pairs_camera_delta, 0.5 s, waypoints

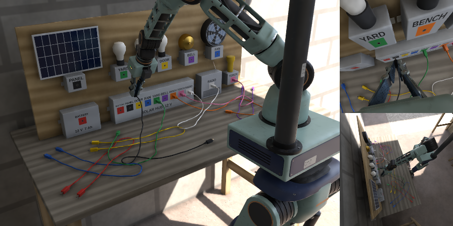R -144 -91 1445, -26 60 76, 84 -25 49, 11. Base. Camera 684, -3 -90 -43

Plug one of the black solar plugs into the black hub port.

position x=-1 y=+20 z=+10 rotation rx=-0.1 ry=+0.1 rz=+0.0 grip=-11 | base forward=+0 left=+0 turn_left=+0.0
